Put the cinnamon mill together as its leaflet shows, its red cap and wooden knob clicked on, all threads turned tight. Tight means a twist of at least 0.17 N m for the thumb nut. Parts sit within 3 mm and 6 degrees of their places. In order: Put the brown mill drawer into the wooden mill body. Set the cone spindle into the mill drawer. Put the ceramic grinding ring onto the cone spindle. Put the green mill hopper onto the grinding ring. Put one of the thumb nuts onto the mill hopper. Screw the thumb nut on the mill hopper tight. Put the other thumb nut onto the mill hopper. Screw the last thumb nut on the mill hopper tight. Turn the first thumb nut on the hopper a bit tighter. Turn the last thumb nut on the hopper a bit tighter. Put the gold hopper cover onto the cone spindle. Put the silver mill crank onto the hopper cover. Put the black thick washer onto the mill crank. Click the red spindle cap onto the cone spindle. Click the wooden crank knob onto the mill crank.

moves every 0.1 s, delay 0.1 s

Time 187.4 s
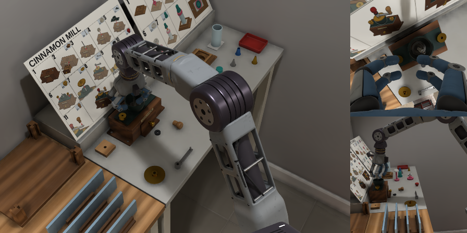C549 R461765492491598517588500548032t518475631i518524630m482523631r482477631e523677411

R493508490501511501500
R493510490501509500500
R495510492500507500500
R495510493500506500500
R496508495500505500500
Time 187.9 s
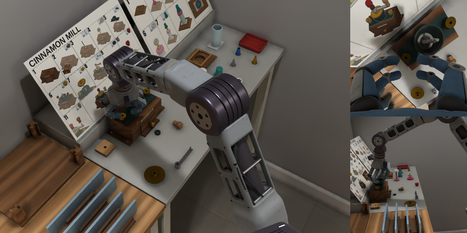C549 R458769487494598519595500532032t518476631i518524631m482524631r482476631e521677408

R498507497
R500507500
R500507500
R500509500
R500511500
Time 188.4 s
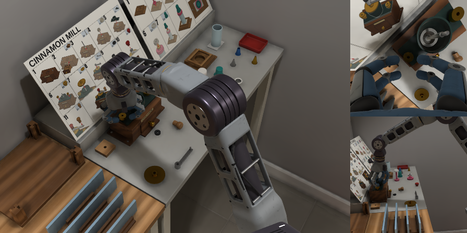C549 R457773486495598520596500527032t518476631i518524631m482524631r482476631e520678409

R500512500
R500512500
R500512500
R500512500
R500508500
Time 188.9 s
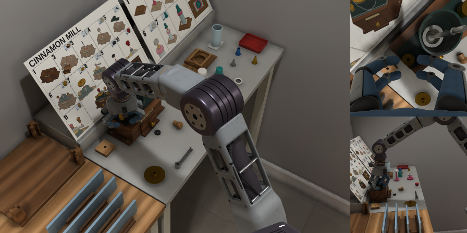C549 R457779486495598519596500527032t518476631i518524631m482524631r482476631e518679410

R500504500
hold
hold
hold
R500500499501500501500
hold
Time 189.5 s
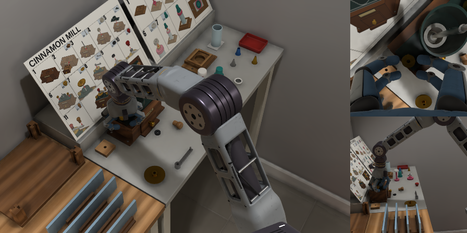C549 R457781486494598520596500527032t518476631i518524631m482524631r482476631e518680411

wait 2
R500500500
hold
Rt500502500i500498500m500498500r500502500
Rt500505500i500495500m500495500r500505500
Rm500495500
Rt500504500i500495500m500495500r500505500
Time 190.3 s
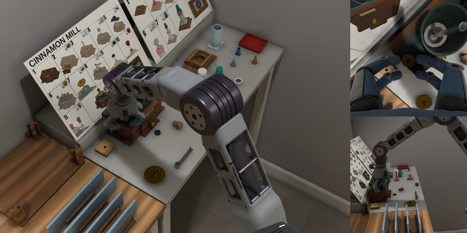C549 R457781485494598520596501527026t518479631i518521631m482521631r482479631e518679410

Rt500503500i500495500m500495500r500505500
Rt500499500i500501500m500495500r500505500
Rt500497500i500501500m500495500r500505500
Rm500499500r500505500
Rm500500499r500505500
